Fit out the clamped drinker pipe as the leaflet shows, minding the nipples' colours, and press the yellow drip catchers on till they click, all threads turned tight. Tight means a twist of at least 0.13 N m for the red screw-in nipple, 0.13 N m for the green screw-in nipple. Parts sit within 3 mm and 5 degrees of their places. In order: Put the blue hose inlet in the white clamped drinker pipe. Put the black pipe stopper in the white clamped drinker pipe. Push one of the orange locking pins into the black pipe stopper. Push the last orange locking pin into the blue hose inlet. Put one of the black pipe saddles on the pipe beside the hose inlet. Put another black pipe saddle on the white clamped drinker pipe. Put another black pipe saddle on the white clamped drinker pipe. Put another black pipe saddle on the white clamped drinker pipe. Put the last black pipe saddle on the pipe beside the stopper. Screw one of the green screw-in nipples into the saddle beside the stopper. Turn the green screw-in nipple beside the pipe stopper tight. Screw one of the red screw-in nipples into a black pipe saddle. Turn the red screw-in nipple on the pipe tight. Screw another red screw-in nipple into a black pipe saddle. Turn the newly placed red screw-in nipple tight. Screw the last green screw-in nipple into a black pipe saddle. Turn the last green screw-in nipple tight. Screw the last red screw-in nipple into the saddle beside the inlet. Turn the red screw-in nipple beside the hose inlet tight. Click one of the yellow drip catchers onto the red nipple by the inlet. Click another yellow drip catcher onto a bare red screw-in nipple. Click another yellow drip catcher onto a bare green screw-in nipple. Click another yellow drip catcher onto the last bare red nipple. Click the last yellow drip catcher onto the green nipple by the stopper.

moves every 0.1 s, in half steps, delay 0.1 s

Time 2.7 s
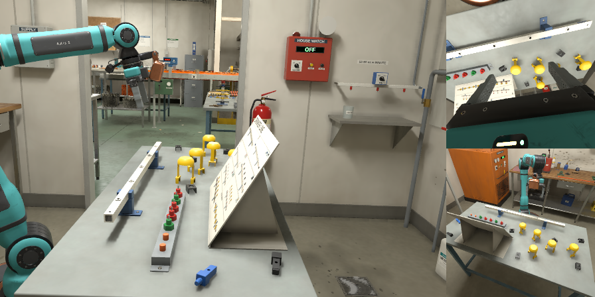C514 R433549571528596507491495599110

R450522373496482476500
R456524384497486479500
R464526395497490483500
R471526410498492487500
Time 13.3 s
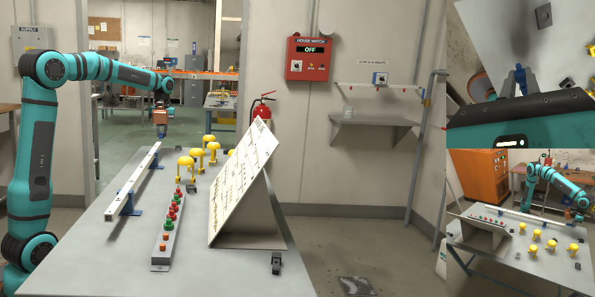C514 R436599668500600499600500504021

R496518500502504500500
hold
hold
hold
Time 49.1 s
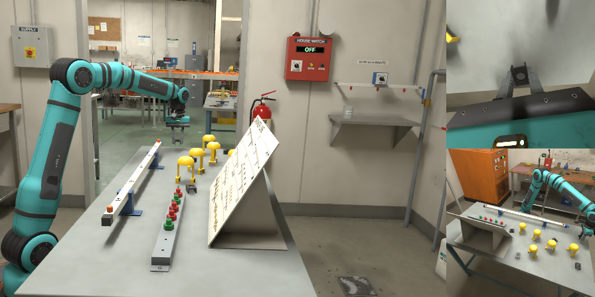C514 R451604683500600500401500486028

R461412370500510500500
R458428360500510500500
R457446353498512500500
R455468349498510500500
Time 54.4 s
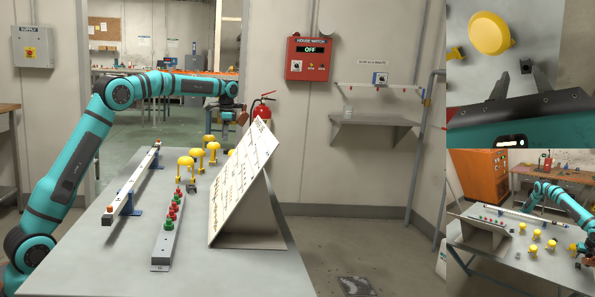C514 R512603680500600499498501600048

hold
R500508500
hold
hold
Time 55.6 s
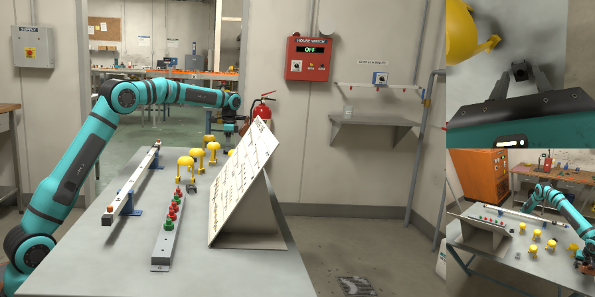C514 R513614681500600500500500600048

R498506498502500500460
R498500498502500500460
R498498498500500500460
R498498498500500500490
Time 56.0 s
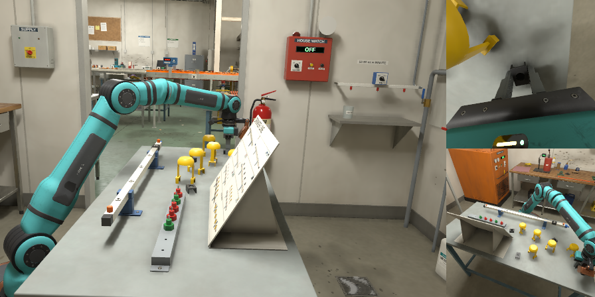C514 R513616681500600501500499600028

R498494498500500500490
R498482498500500500490
R496464498500498500500
R492432492500492500500
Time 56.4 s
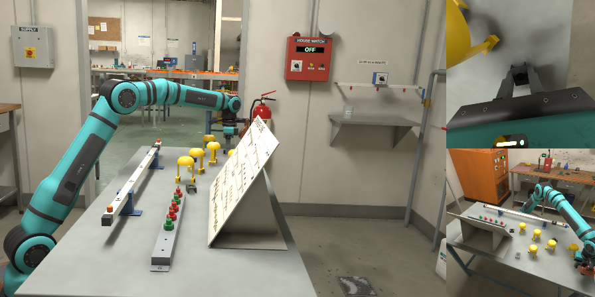C514 R513614681500600500500500600028

R486402484500484500500
R468378464500472500500
R450368440500462500500
R428378415500452500500
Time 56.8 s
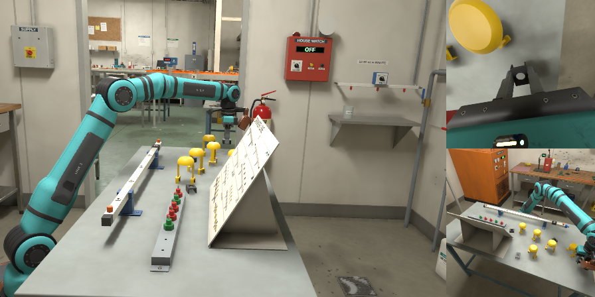C514 R509597677500600500487500599028

R410394396500446500500
R399420382500440500500
R391438376500436500500
R388456371500432500500
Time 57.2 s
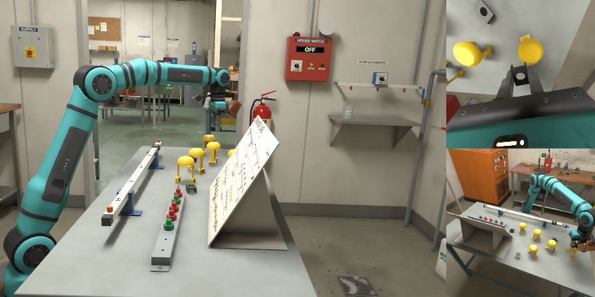C514 R494583659500600501457499590028

R386466368500430500500
R385478365500428500500
R384486365500428500500
R383494364500428500500
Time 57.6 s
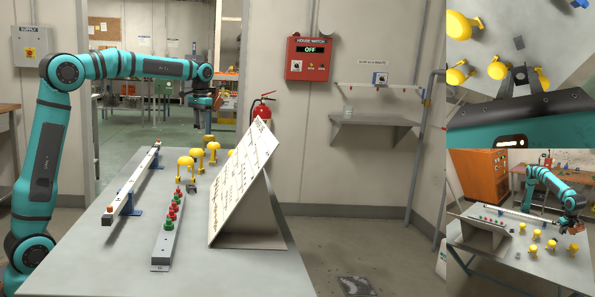C514 R474579635500600501422499562028

R384500365498430501500
R383508364498432501500
R386516365498436501500
R385526368500440500500
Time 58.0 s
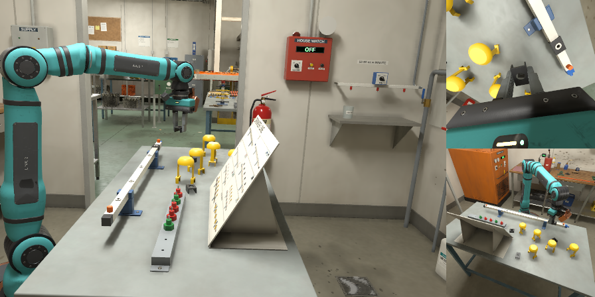C514 R457580616500600501406499533028

R388536372500446500500
R400550383500454500500
R416562401498464500500
R443562434498474500500
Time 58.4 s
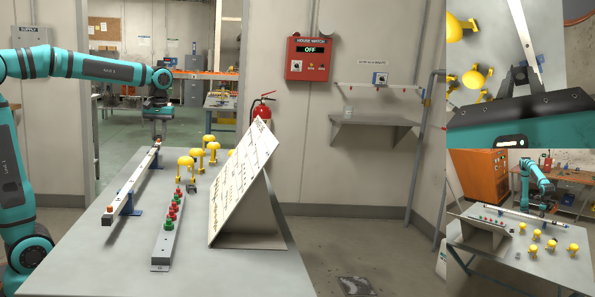C514 R441587597500600501400500505028

R466552462498484500500
R484532484
hold
hold
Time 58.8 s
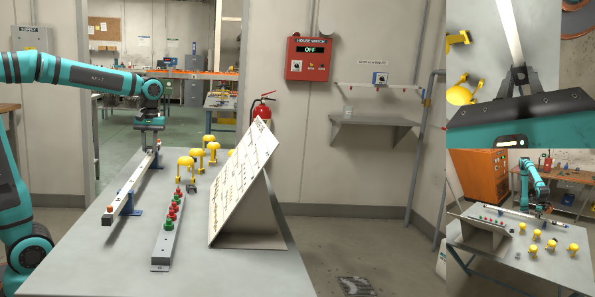C514 R437595592500600500400500498028

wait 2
R498508500
R498516498
R498520498
R498520498
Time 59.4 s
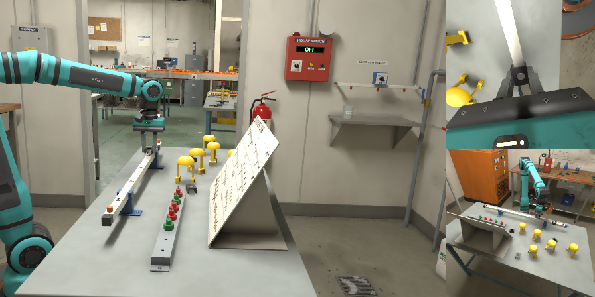C514 R437596592499600500400499498028

R498518500
R498518500
R498520500
R498518500
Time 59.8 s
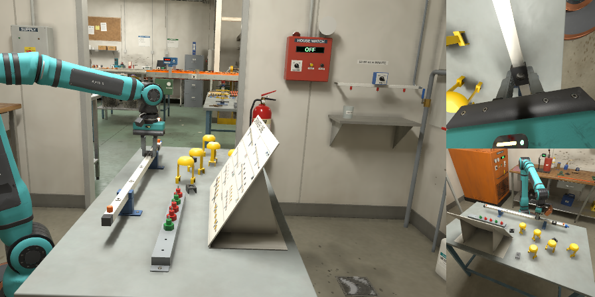C514 R437600592500600500400500498028

R498514500
hold
hold
hold
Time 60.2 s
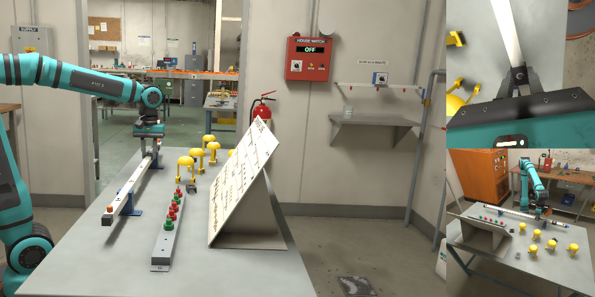C514 R437601592500600501400500498028

R500500500
R500496500
R500494500
R498494500
R498500500
R498508500
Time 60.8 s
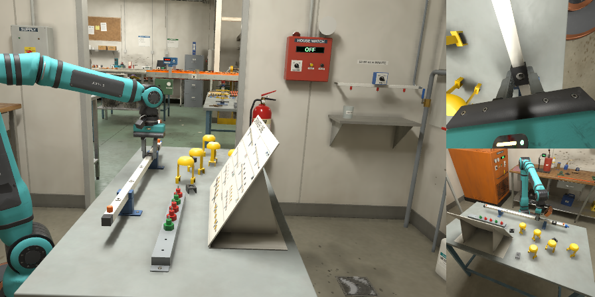C514 R437601592500600500400500498028

R498510500
hold
hold
R498502500500500500520
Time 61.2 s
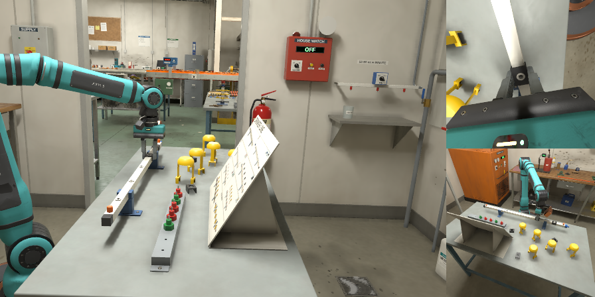C514 R437602592500600500400500498028

hold
hold
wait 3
R498496500
R498486500
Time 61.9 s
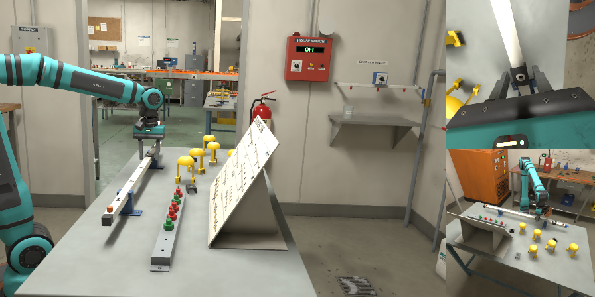C514 R437602592499600500400499498048

R498472500
R502458504502502500500
R508450512502506498500
R526452532504512496500
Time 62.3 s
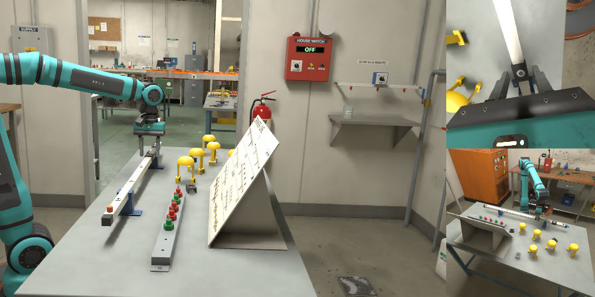C514 R437597593499600501400499500048

R544458558506522494500
R567472587512536492500
R583484611518548489500
R594496622521558488500
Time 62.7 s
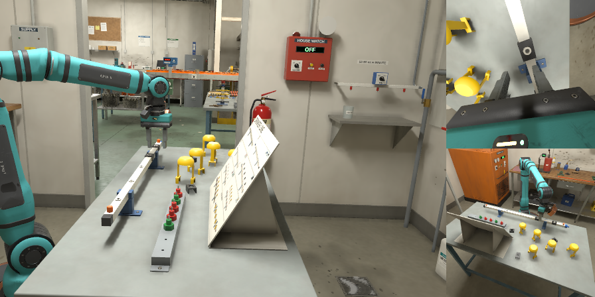C514 R447592604504600506401503516048

R596508628524564488500
R596524627526564489500
R591540621528560490500
R578556603525550493500
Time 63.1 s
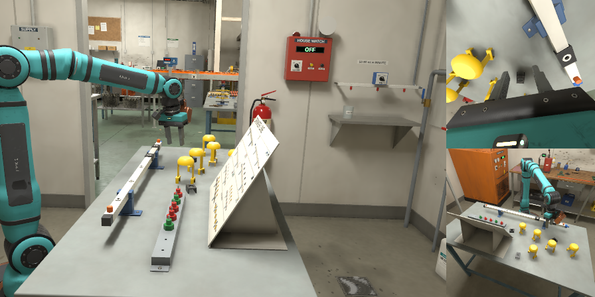C514 R464596627515598517415504553048

R562566580522540494500
R542560551515528497500
R523546530510516497500
R509528514
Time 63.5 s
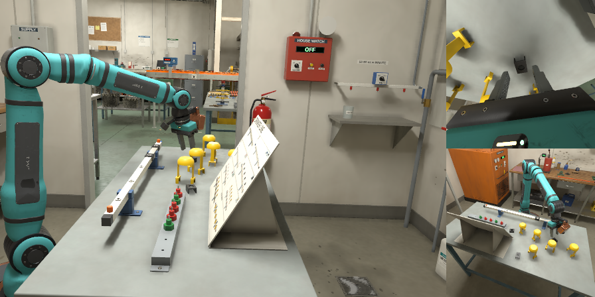C514 R471605636519596522424500565048

hold
hold
R499498498
hold
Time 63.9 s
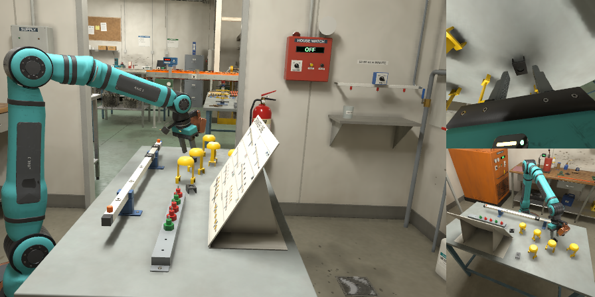C514 R471607636519595523425500566048

hold
R500506500
R503516503
R505530506
R508538509
R507536508
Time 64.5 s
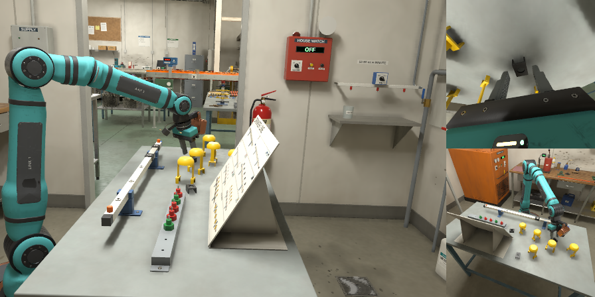C514 R472611637519595523425500566048

R505528506499502498500
R501516502
R498508501500500500460
R497500500500500500460
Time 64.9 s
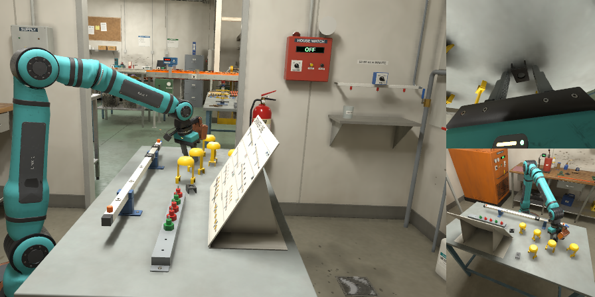C514 R473615638520596522425501566042

R499498499500500500460
R499496498500500500490
R499496498500500500490
R499484498500500500490
R496472495
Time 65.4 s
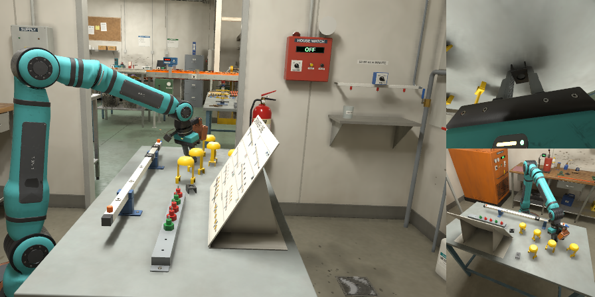C514 R473615638520596522425500566028

R491452484500496500500
R482440465500492500500
R470426433500486500500
R458418404500480500500
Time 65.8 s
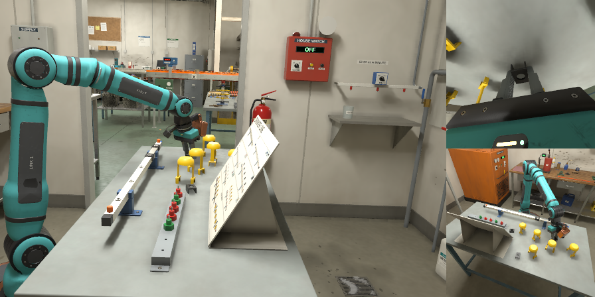C514 R472608635519596522423500564028

R449418381498472501500
R443424370498466501500
R439434362497462502500
R436444358498460501500
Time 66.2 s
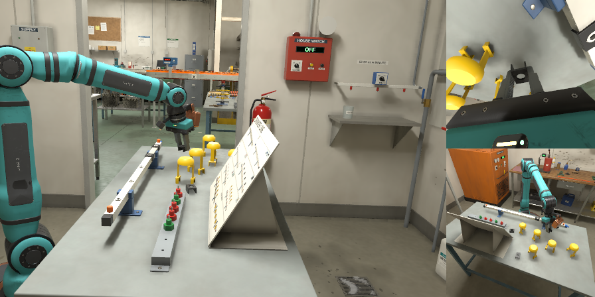C514 R464595617515596525414500552028

R434454354498458501500
R434464352498456501500
R434474350498456501500
R433484350498458501500
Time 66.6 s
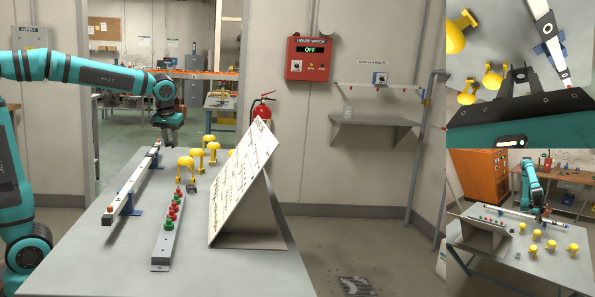C514 R454588594509596527405500530028

R433496349500462500500
R433508351500464500500
R439520362500470500500
R448530381500476500500
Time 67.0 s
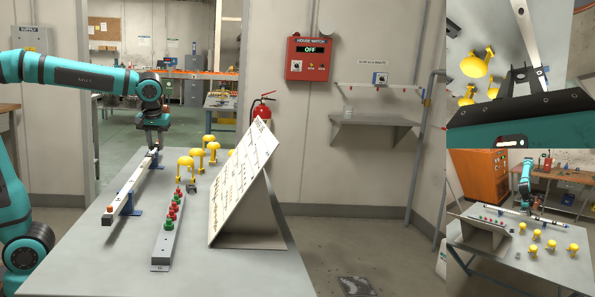C514 R444588570503595530400500509028

R462536412500484500500
R476532443
R488524472
R494512488498498500500
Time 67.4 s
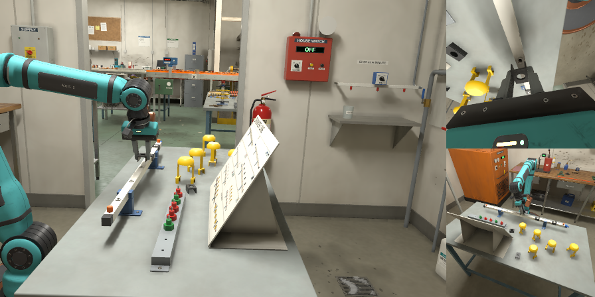C514 R438593556501595531400501500028

hold
hold
hold
R498506500
R498514500
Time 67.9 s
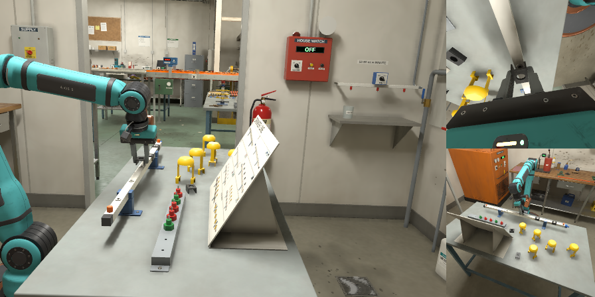C514 R437594555500595530400501499028

R498520500
R498518500
R498518500
R498518500
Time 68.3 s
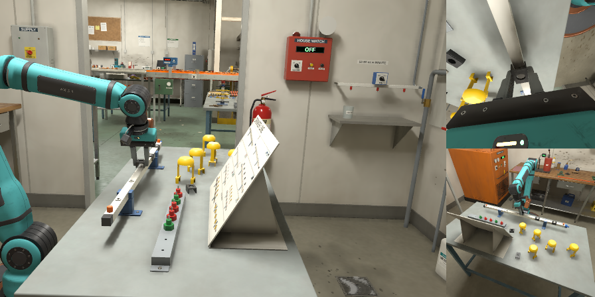C514 R437597555500595530400501499028

R498520500
R498520500
hold
R498506502
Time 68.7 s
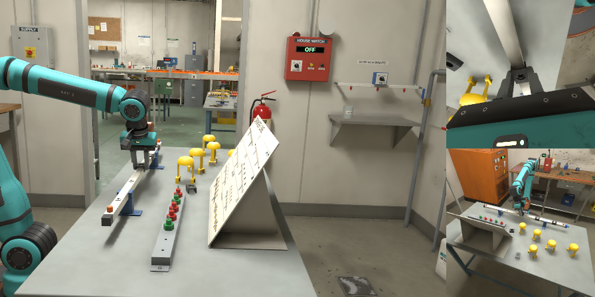C514 R437601555500595530400501499028

hold
hold
R498500500500500500520
hold
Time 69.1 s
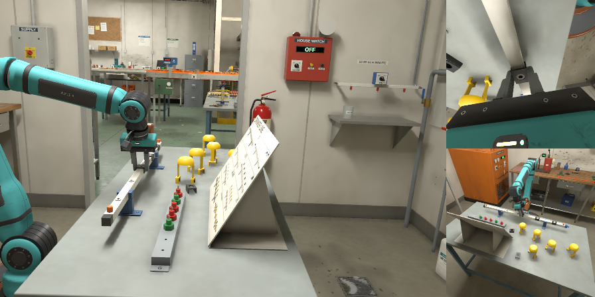C514 R437601555500595530400501499039

hold
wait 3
R498492498
R498478494
R502466490500506502500
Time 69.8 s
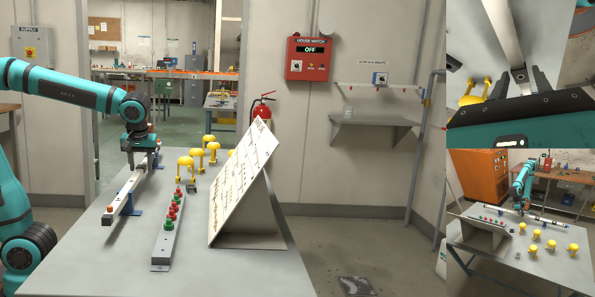C514 R437600555500595530400500499048

R506458486500514506500
R520460484498534512500
R540470483496558518500
R557482484493582524500
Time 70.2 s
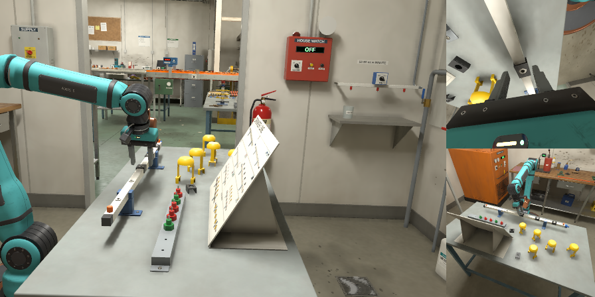C514 R440594552500596529401495514048

R567494486492602531500
R569502487492614533500
R566506491493620534500
R563510490490622533500
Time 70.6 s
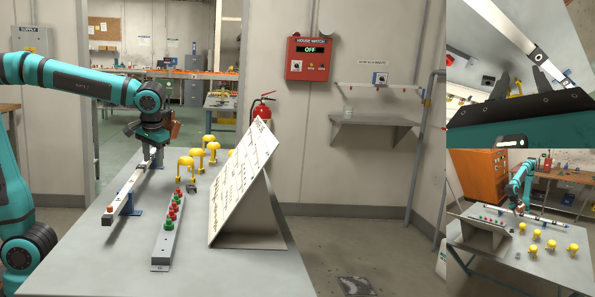C514 R452594550498597525435480573048

R558510492491624531500
R558512493490624530500
R556512494489624528500
R556514492488624528500
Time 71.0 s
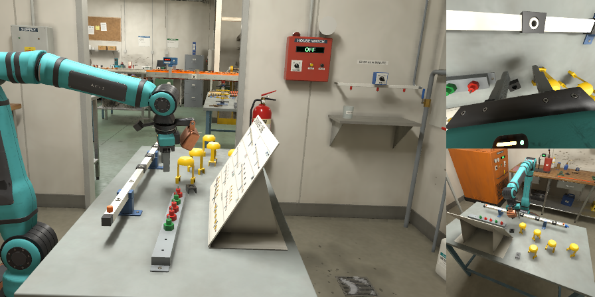C514 R461596549498598522492478597048

R559516493488624527500
R559520492488624525500
R563522494488624524500
R562526494488618521500
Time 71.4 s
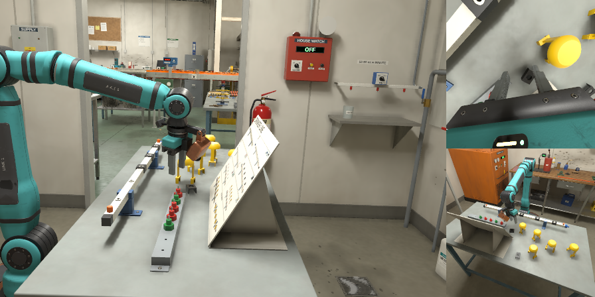C514 R471599547496598517559488580048

R561530495489606518500
R551532496492586514500
R534532500493560510500
R518522500497538505500
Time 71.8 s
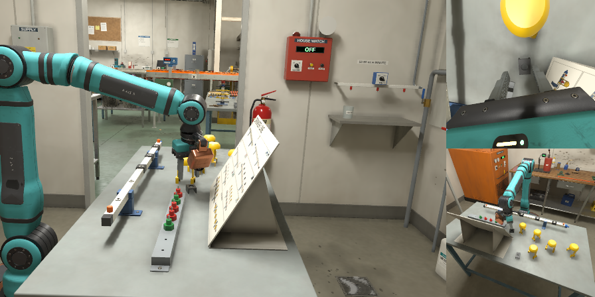C514 R480605547495599514592499539048

R506512501
hold
hold
hold
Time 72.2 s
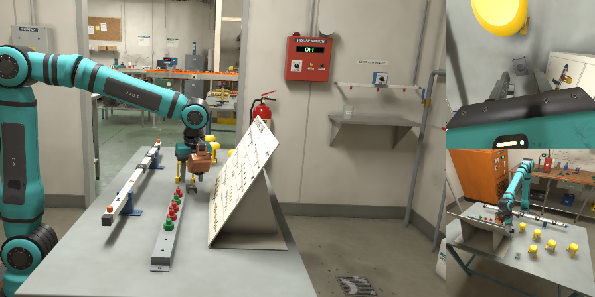C514 R481606547495599514595500532048

R497508501
R497518503
R496532505
R496540507
R496538505
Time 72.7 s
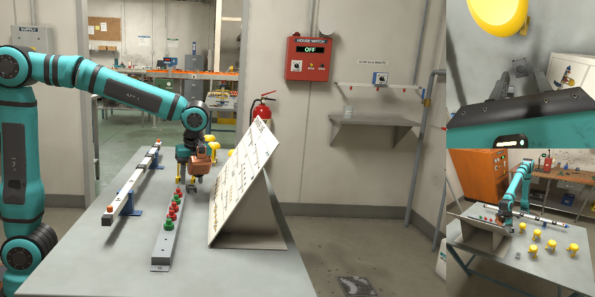C514 R481611548495599514595500532048

R496530505
hold
R497508501500500500460
R498500499500500500460
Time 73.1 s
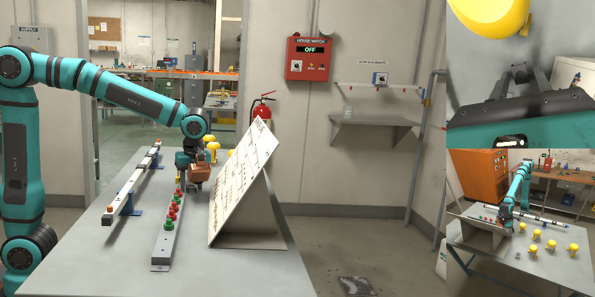C514 R480615548495599514595500532044

R498498499500500500467
hold
R498496499
R498486499
R496472499
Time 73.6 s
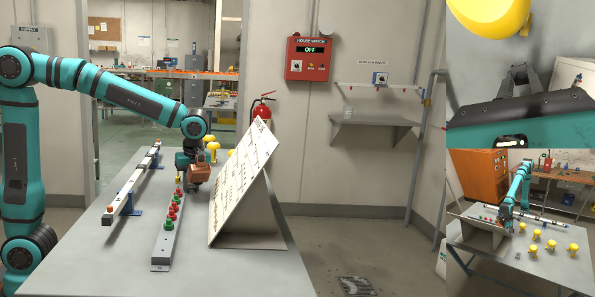C514 R480615548495599514595500532028

R482454490500502500500
R466442476500506500500
R436434453500512500500
R410430435498518499500
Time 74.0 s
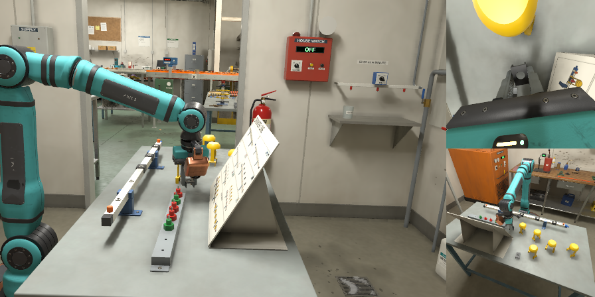C514 R476607545496599514596500529028

R389434420498524499500
R379438412498528499500
R374446408500530502500
R373454409500530502500
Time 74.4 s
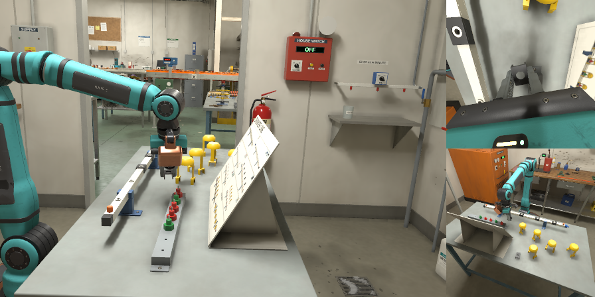C514 R458597532498599515599499515028

R382466415500524502500
R395480426498518502500
R426496446498512502500
R452508466
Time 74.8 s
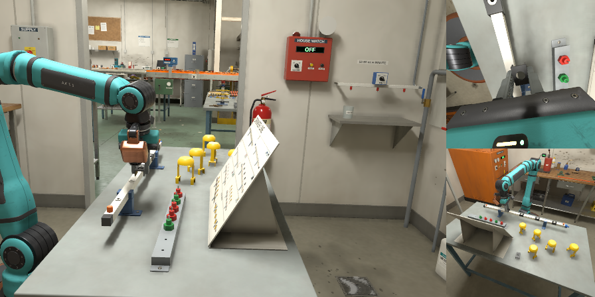C514 R441593519500599515600500503028

R475510483
hold
hold
R498500500
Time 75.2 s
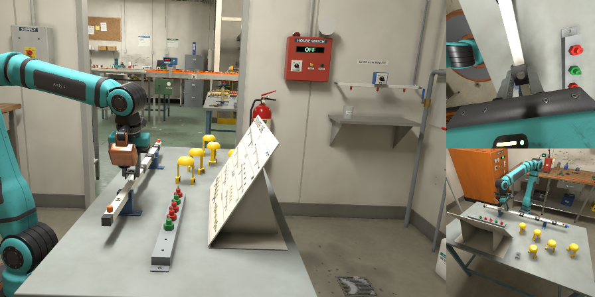C514 R438594517499599514600501502028

hold
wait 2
R498506502502502498500
R498514502
R498518502
